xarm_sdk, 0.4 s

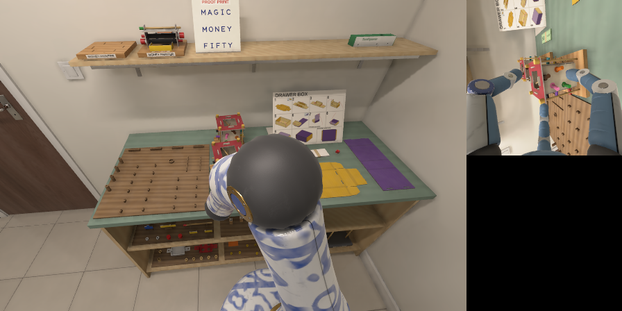R 526 120 1012, 87 -22 -44, -27 52 -81, 81, tips 0 -48 147, 42 24 147, -42 24 146. Base. Head -2 43. Camera 23 149 1563, 73 -2 -68, -3 -100 0
arm.set_servo_cartesian([526.0, 119.9, 1011.7, -118.5, 23.1, -116.4])
arm.set_gripper_position(483)
arm.move_thumb(0.0, -48.3, 146.5)
arm.move_index(41.8, 24.3, 146.8)
arm.move_middle(-42.0, 24.0, 146.5)
base.move(0.0, 0.0, 0.0)
head.move(-1.6, 43.2)

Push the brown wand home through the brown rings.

finish()
